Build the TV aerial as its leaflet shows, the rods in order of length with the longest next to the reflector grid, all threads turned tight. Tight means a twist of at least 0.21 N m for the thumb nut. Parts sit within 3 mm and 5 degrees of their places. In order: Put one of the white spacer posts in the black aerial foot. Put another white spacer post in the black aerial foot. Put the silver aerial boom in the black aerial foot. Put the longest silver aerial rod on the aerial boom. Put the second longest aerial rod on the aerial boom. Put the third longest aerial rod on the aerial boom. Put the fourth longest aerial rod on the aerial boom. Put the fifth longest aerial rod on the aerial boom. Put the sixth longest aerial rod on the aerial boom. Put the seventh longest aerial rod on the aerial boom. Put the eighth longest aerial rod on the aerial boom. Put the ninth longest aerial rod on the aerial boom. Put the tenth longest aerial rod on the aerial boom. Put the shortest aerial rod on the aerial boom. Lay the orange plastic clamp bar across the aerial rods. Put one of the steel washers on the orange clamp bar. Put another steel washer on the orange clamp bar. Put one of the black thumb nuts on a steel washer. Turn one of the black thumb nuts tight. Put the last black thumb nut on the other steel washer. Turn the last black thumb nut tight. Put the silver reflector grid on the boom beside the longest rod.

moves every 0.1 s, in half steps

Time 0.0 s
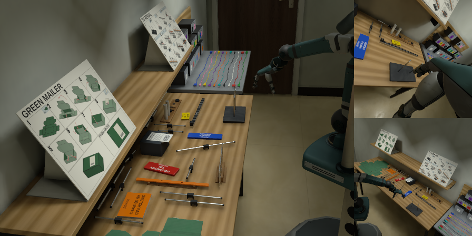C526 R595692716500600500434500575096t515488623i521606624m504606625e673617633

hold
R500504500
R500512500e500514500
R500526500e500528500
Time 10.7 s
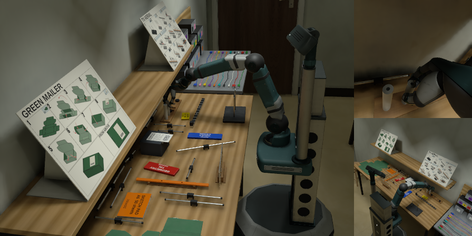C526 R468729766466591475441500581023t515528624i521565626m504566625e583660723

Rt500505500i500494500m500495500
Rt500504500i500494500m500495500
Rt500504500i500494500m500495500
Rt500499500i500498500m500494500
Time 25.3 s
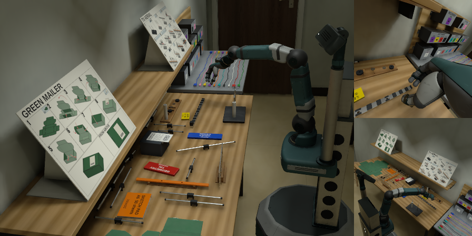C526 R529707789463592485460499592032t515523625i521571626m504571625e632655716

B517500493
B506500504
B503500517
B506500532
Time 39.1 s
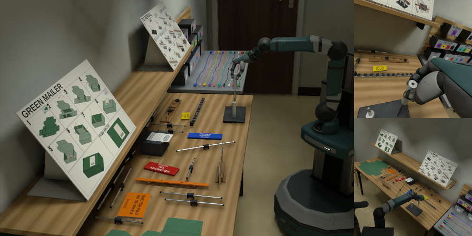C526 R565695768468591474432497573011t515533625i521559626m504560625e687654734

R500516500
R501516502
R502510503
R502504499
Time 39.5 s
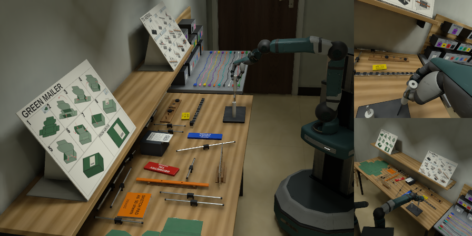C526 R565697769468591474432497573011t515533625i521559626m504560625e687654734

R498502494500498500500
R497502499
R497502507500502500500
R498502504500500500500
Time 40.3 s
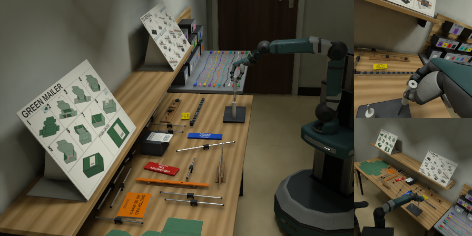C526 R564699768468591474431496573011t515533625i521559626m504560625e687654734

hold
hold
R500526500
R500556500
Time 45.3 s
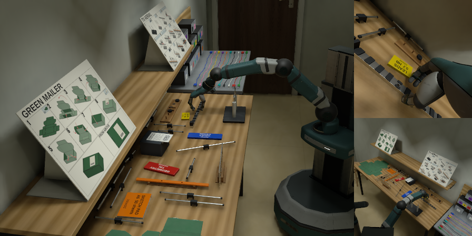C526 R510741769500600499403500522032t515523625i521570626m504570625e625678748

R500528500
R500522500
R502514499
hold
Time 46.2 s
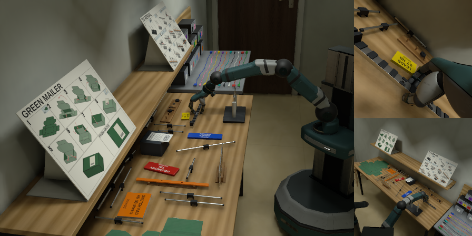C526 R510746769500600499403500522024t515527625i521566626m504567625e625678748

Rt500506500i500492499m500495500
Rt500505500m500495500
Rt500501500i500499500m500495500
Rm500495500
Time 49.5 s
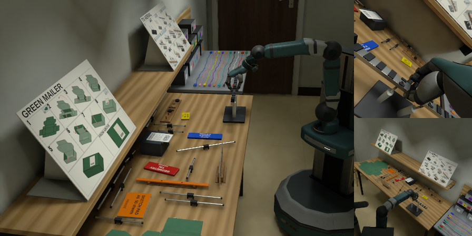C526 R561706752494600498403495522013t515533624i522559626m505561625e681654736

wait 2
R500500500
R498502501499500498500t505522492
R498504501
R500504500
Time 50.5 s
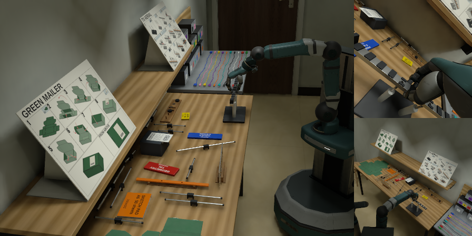C526 R561708752495600497403496522013t516533625i522559626m505561625e680654736

R500514500
hold
hold
hold
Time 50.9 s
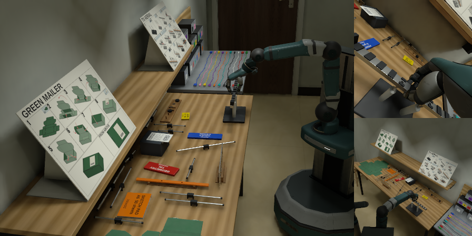C526 R561710752495600497402496522013t516533625i522559626m505561625e680654736

hold
R500504500502498499500
R498510501
R501512504
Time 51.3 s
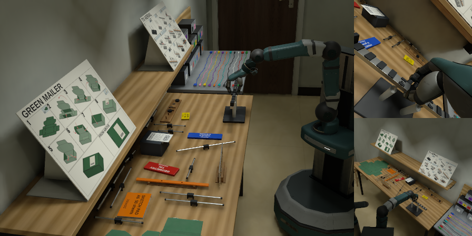C526 R561712752496600498402496521013t516533625i522559626m505561625e680654736

R503510505
R502506499500498500500
R499504491
R497502499500500500500
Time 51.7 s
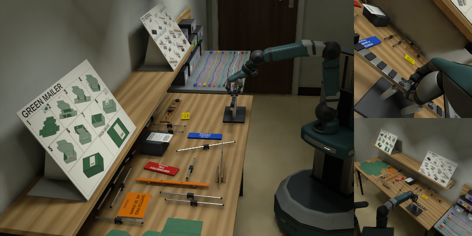C526 R561713752496600498402496520013t515533624i522559626m505561625e680654736

R498500508
R498500504
R497500495500498500500
R497502495
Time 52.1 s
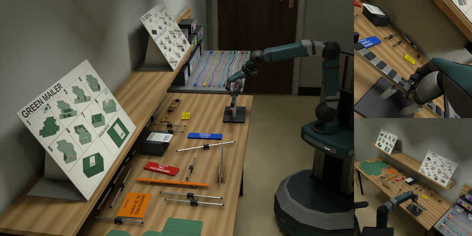C526 R561713752496600498402496520013t516532625i522559626m505561625e679654736

R500502500500500500500
R501502502
hold
hold
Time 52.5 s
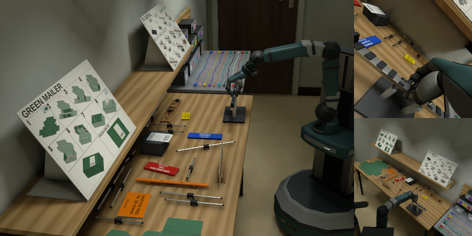C526 R561714752496600498402496520013t516532625i522559626m505561625e679654736

R500510500
R500522500
R500528500
R500524500
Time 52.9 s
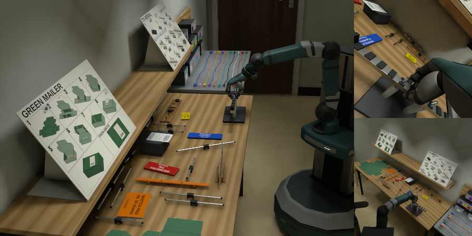C526 R561718752496600498402496520013t516532625i522559626m505561625e679654736

R500514500
hold
hold
R500500500
Rt503517495i498489496m500496499
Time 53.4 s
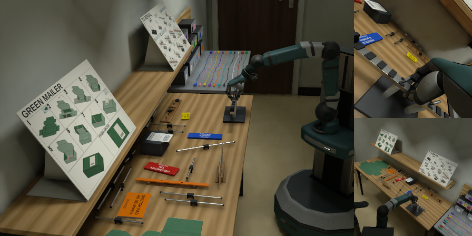C526 R561719752496600498402496520013t516532625i522559626m505561625e679654736

Rt501506499i499496499m500498500
Rt500499500i500501500m500501500
Rt500497500i501503500m500503500
Rt500495500i501505500m500505500
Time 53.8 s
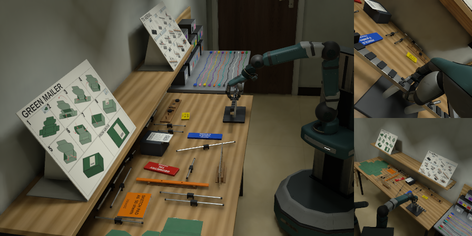C526 R561719752496600498402496520018t516530625i523562626m505563625e679654736

Rt500491499i500511499m500510499
Rt500493500i499508500m500507500
Rt500496500
hold
Rt500501500
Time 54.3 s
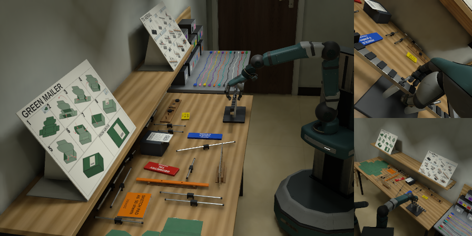C526 R561719752496600498402496520033t515522625i522571626m505571625e679654736

R500496500
R500474500i499499500
R500448500
R500428500
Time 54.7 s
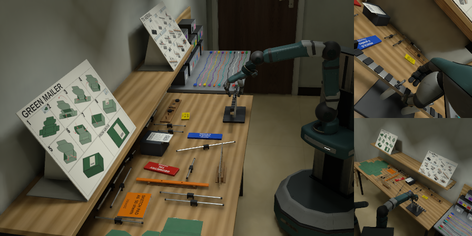C526 R561712752496600498402496520032t516523625i521570626m505571625e679654736

R500428500
R500460500
R500498500
R498512501
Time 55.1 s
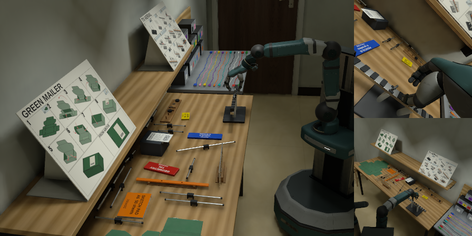C526 R561706752496600498402496520032t516523625i521570626m505571625e680654736

hold
R500502500
hold
Ri500501500
Rt500496501i500506501m500496498
Rt499486502i498517502m500483487
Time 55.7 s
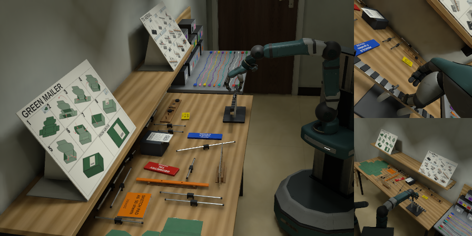C526 R561706752496600498402496520033t515523625i521572626m505570625e680654736

Rt499474500i496528500m501474469
Rt500470498i495528497m501478460
Rt500477497i496518496m501490468
Rm501498480
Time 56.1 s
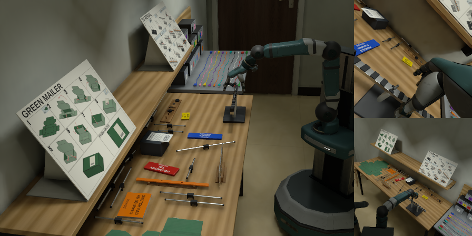C526 R561706752496600498402496520066t515492624i516603625m506543584e680654736

hold
Rm500500495
hold
B505500508
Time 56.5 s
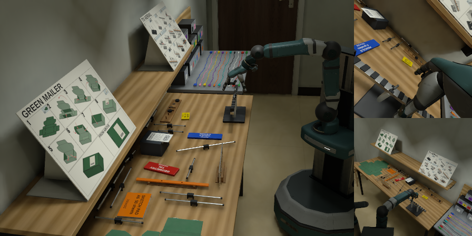C526 R561706752496600498402496520071t515488623i515605624m506543575e680654736

B514500523
Rt501500500 B525501541
R499500498 B534502555
R499500498 B541502565
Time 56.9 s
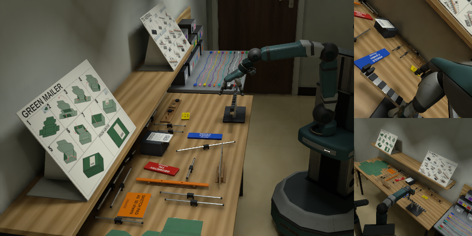C526 R554706733496600498401496510071t516488623i515605624m506543574e673654729

B545503570
Rt499500500 B546503574
R502500499 B544503572
B540503564
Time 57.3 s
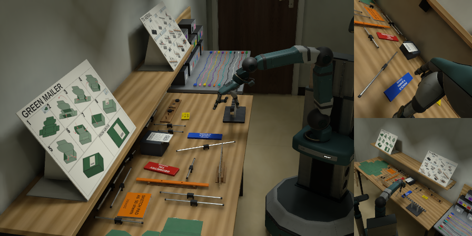C526 R544706693497600497401496490071t515488623i515605624m506543574e662654713

B534502554
R501498502 B525501540
B515501523
B508501509
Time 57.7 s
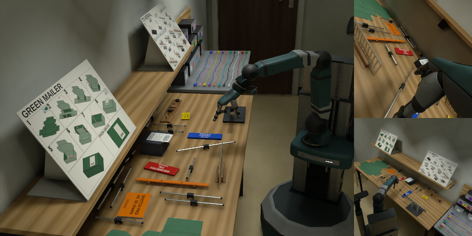C526 R543706668497600497403496477071t515488623i515605624m506543574e657654703

R499500503 B511500501
B524500499
B539500499
B551500500
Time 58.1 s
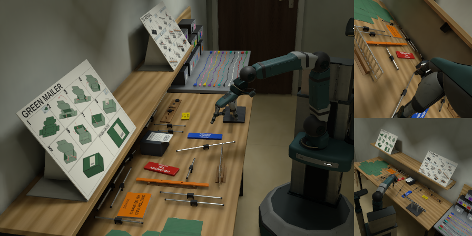C526 R538706660497600497403496477071t515488623i515605624m506543574e653654695

B559500499
B563500499
B563500499
B559500500
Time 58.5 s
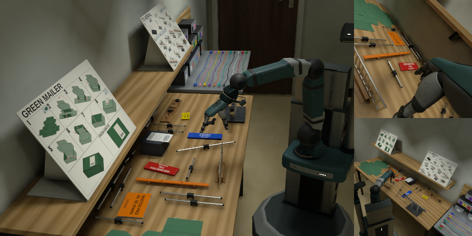C526 R525706639497600497403496477071t515488623i515605624m506543574e639654674

B550500500
B538500500
B525500500
B512500499
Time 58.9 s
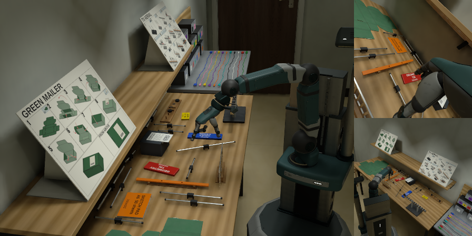C526 R516706625497600497403496477071t515488623i515605624m506543574e630654660

B508500491
B514500476
B526499459
R496502498 B535499443
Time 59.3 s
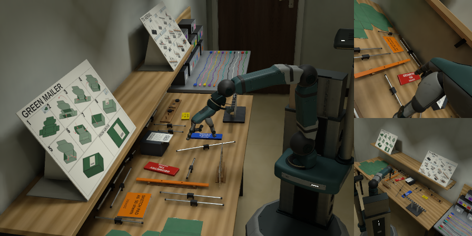C526 R510706628497600497402496483071t515488623i515605624m506543574e626654655

R498500501 B542498433
B546497427
B547497425
R499500503 B544497429
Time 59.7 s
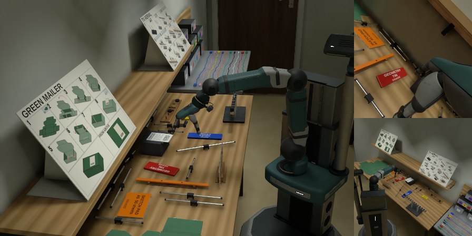C526 R492706640496600498400496503071t515488623i515605624m506543574e612654644

B539498436
R501500502 B533498448
B524499463
R500500500 B513499480
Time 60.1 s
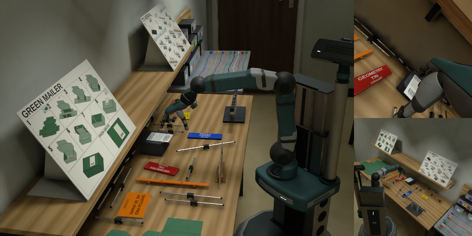C526 R481706653496600499402497518071t515488623i515605624m506543574e600654638

R502498499
hold
hold
hold
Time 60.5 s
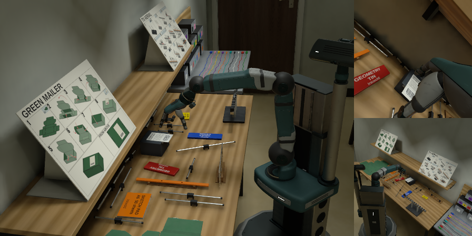C526 R480706653496600498402496519071t515488623i515605624m506543574e599654638

hold
hold
hold
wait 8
R482510483497500502500t500504501i500498501
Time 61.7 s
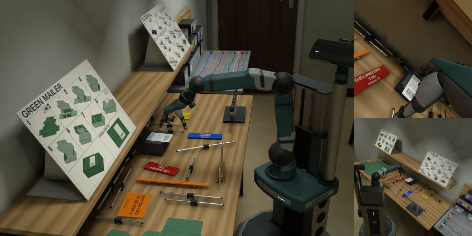C526 R480706653496600498402496519071t515488623i515605624m506543574e599654638

R462522465493500504500t500517502i500489502
R441534448490500507500i500489501
R432538437489500509500t500513500i500487500
R423542429487500509500t500510500i500489500
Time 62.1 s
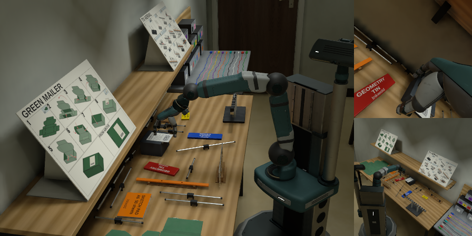C526 R470712644492599492402493520049t515504625i515592625m506543574e591655638

R418544425485500510500t500512500i500488500
R417546423484502508500t500513500i500488500
R414544422486502507500t500511500i500489500
R414540422484502506500t500509500i500488500
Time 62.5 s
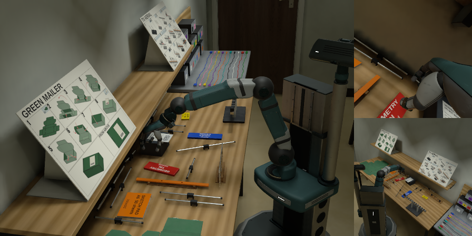C526 R453721629487598483403491521028t515518625i515578625m506543574e575658637

R414538422486502504500t500508500i500488500
R416534424488500503500t500509500i500488500
R414532425488500501500t501510500i500494500
R415528427489500498500t500504500i500494500
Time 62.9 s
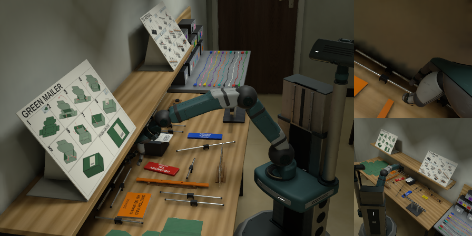C526 R435728613486596474403492522011t515528625i515565626m506543574e558667633

R417524430491500497500t500502500i500498500
R422522434494500494500t501505498i501492498m500500499
R430522439496498493500t500501500i500498500m500501500
R441522448497498495500t500501500
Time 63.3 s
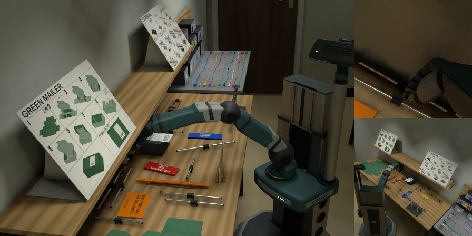C526 R419733600491595470403498522003t516533624i516559625m506543574e540681627

R455522458498500497500i499502501m500500501
R473524470499500498500
R488526482499498498500
R496518491
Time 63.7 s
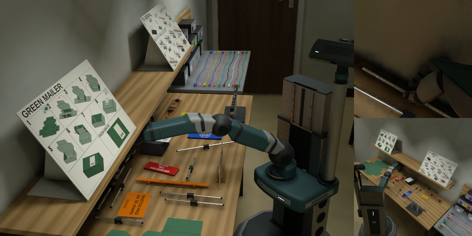C526 R413738593494595469402500521006t515532624i515561626m506543575e532692624

hold
hold
hold
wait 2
R499498503
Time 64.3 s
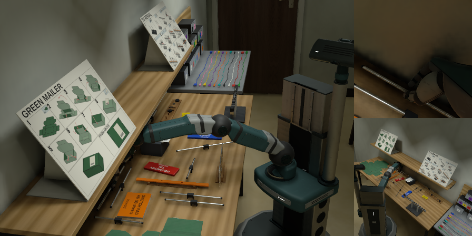C526 R413739593494595469402500521006t515532624i515561626m506543575e532693623

hold
hold
hold
R498512497
R498522494
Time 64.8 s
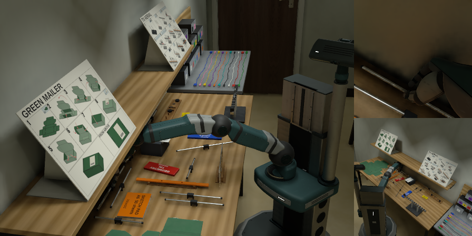C526 R412740593493595469402500521006t515532624i515561626m506543575e532693623

R499528491
R500522493
R498514494
hold
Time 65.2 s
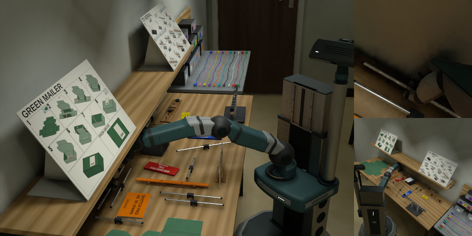C526 R412744591494595468402501521006t515532624i515561626m506543575e531694623

hold
hold
Rt500506500i501494500
hold
Ri501493500
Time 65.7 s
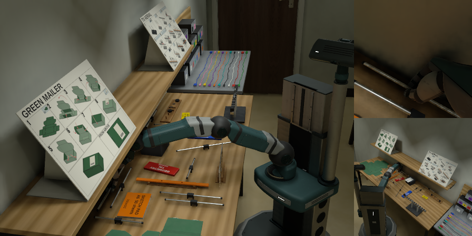C526 R412744591494595468402500521000t515536625i516557626m506543575e531694623

Rt500505500i501493499
R501490502t500504499i501495498m500500499
R501472502501500502500t500508497i501492496m500500497
R508460509502498503500t501509497
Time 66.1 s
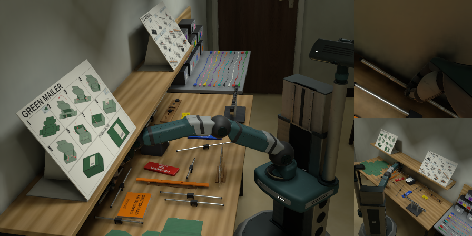C526 R412741591493595468402500521000t515537625i516554625m506543573e531693623

R518460519503496505500t501510497i501491497m500500497
R533460538507496507500m500500497
R549460559511494512500m500500497
R564462578512494514500
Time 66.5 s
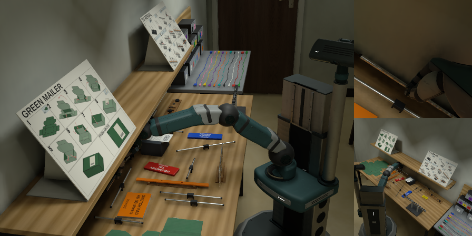C526 R420733601487596473402492517000t515538624i516554626m506544569e540682626

R572466589513498513500t501508497m500500497
R571470595512502511500
R569472596508506509500m500500497
R567474597504512507500
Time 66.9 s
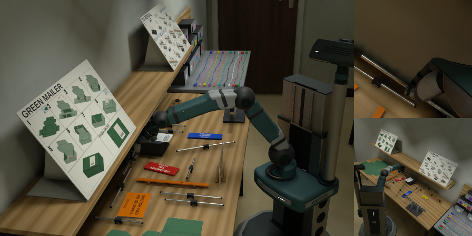C526 R434727620479596480403482518000t515539624i516553625m506544566e558666634

R566476603499516503500m500500497
R568480616497522499500
R566480624494528499500m500501498
R565480615491530501500
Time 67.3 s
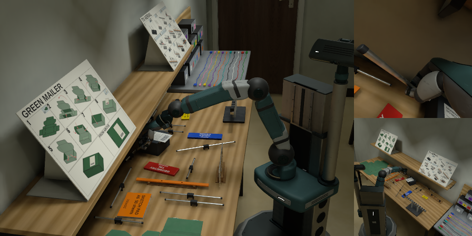C526 R447722642474595481408482534000t515539623i517550624m506544564e573659639

R565480615488532501500t500502501i500500501m500500510
R563482612487534499500t500499500i500501500
R560484607487534499500t501504499i501497499m500500507
R556486605490532499500t507508498i500496498m500500497
